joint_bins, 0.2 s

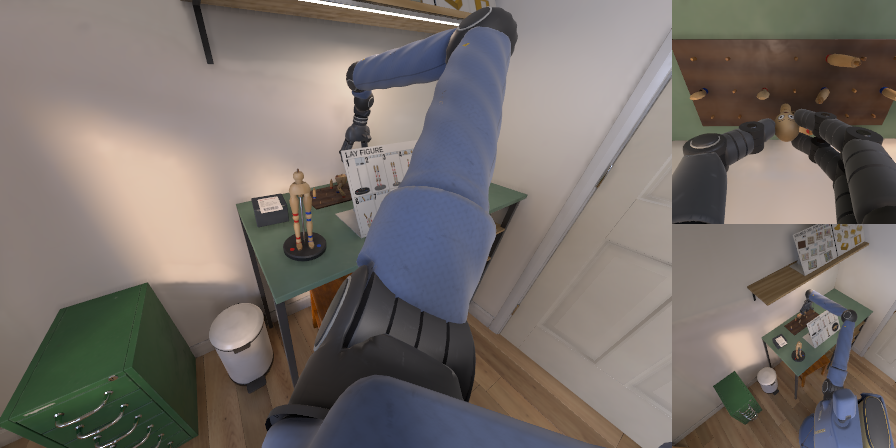R joints 21 125 -46 75 -65 34 22, 327 -1098 143, 16 -13 -98, 72 70 2, 18, tips 0 -20 176, 15 20 178, -15 20 178. Torso joints 521. Base. Head -72 32. Camera 79 -95 459, 26 -80 -54, -95 -31 0

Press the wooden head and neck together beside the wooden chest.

109 121 149 108 118 131 120 5 128 128 128 128 128 128 128 128 128 127 128 128 128 128 128
